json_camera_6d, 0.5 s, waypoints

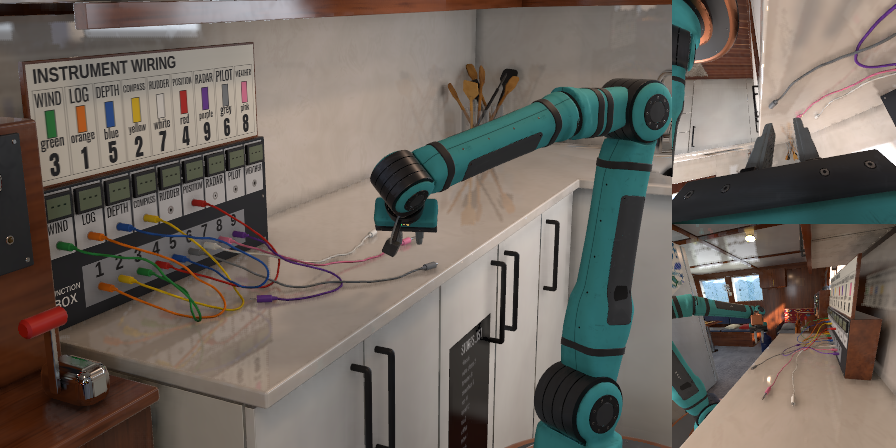R 140 25 1635, 13 43 89, -99 -3 16, 27. Camera 541, -2 -97 -25
{"arm": {"position": [0.140, 0.025, 1.635], "rotation": [-0.097, 0.903, -0.419, -0.986, -0.031, 0.162], "gripper": 0.027}}

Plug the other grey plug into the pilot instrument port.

{"arm": {"position": [0.179, 0.054, 1.740], "rotation": [-0.368, 0.878, -0.307, -0.799, -0.129, 0.587], "gripper": 0.027}}
